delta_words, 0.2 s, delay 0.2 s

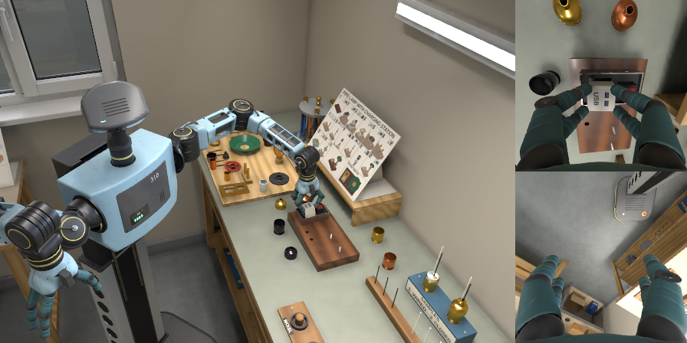R -392 751 555, 0 100 0, 52 0 85, 112, tips 19 -66 131, 19 66 131, -19 66 131, -19 -66 131. L 190 1065 1235, 8 99 6, 94 -10 33, 24, tips 18 20 129, 19 -20 129, -19 -26 131, -19 26 131. Base. Camera 1175, 0 59 80, 100 0 0

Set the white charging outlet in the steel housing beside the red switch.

R right 0 tipaway 0 L left 2 down 3 away 1 tipaway 0 close 15t500492497i500517493m500523492r500477492 B500500500
